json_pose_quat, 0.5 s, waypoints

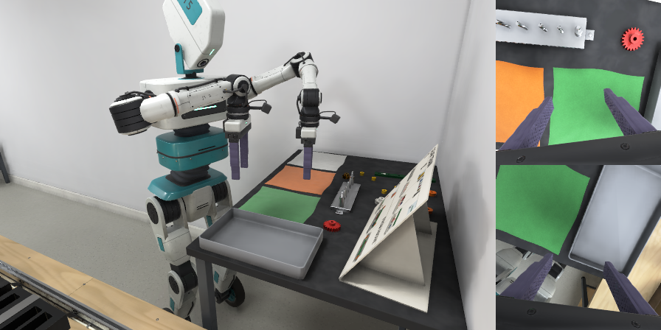R 412 -68 194, -1 0 -100, 54 -84 0, 90. L 485 190 134, 1 0 -100, 54 -84 0, 90. Base. Camera 1081 -645 538, -69 63 -35, 68 73 -3
{"right": {"position": [0.412, -0.068, 0.194], "rotation": [0.000, -0.959, -0.284, 0.003], "gripper": 0.090}, "left": {"position": [0.485, 0.190, 0.134], "rotation": [0.001, 0.959, 0.284, 0.003], "gripper": 0.090}, "base": [0.000, 0.000, 0.000]}

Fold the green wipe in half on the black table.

{"right": {"position": [0.454, -0.025, 0.160], "rotation": [-0.001, -0.883, -0.470, 0.002], "gripper": 0.071}, "left": {"position": [0.477, 0.221, 0.116], "rotation": [0.002, 0.882, 0.471, 0.000], "gripper": 0.071}}
